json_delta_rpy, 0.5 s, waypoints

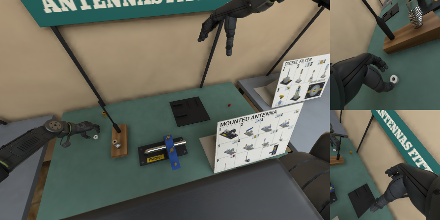R 440 -241 519, 0 1 -100, 91 42 0, 81, tips 13 -10 103, 18 89 104, 3 90 105, -11 90 102, -24 88 86. L 512 304 42, 0 0 -100, -50 87 0, 38, tips 13 -14 104, 20 -65 105, 5 -65 105, -8 -34 56, -18 -33 50. Base. Head -14 55. Camera 124 -17 709, 56 -14 -82, -24 -97 0

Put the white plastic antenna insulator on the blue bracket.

{"right": {"rotation": {"roll": 0.1, "pitch": 0.0, "yaw": 0.0}, "thumb": {"thumb_x": 0.0, "thumb_y": 0.1, "thumb_z": 0.0}}, "left": {"position": {"x": -0.7, "y": 1.2, "z": -31.0}, "rotation": {"roll": 0.5, "pitch": -0.1, "yaw": 0.0}, "thumb": {"thumb_x": 0.0, "thumb_y": 0.5, "thumb_z": 0.0}, "index": {"index_x": 0.0, "index_y": -0.4, "index_z": 0.0}, "middle": {"middle_x": 0.0, "middle_y": -0.2, "middle_z": 0.4}, "ring": {"ring_x": 0.0, "ring_y": -0.1, "ring_z": 0.7}, "little": {"little_x": 0.2, "little_y": 0.0, "little_z": 0.4}}}
